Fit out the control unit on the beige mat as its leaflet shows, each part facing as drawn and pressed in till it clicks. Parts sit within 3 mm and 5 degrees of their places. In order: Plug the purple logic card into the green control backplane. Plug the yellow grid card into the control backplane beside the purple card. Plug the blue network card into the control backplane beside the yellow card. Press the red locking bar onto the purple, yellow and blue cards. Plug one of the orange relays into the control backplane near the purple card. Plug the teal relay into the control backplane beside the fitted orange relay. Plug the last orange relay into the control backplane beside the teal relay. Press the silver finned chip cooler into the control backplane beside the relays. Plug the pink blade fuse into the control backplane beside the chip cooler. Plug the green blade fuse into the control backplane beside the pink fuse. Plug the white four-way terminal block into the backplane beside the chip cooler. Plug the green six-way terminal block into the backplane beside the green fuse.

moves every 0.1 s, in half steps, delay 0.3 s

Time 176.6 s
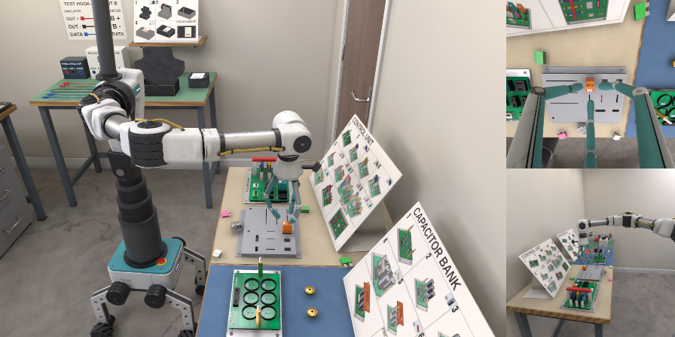C531 R525684482500600500447500415037t500475699i522513699m479512699e439607453

R498512504
R499526506499502498500
R499538506
R501538504
R498528504
R497516503t500503500i498499500m502499500
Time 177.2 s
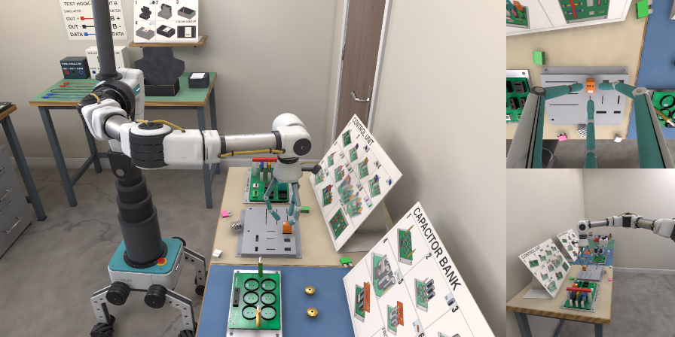C531 R525687482501600500446500416037t500475699i522513699m479512699e440607453

Rt500505500i496498500m504497500
Rt500505500i496498500
Rt500505500i496497500m504498500
Rt500505500i496497500m504498500
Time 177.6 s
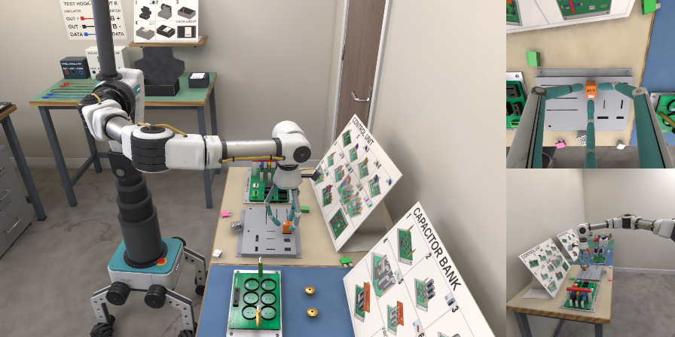C531 R525692482501600500446500416032t500479699i520512699m481511699e440610453

Rt500505500i496497500m504498500
Rt500499500i501500500m504497500
Rt500506498i492495497m507496497
Rt500513495i484491494m514492494
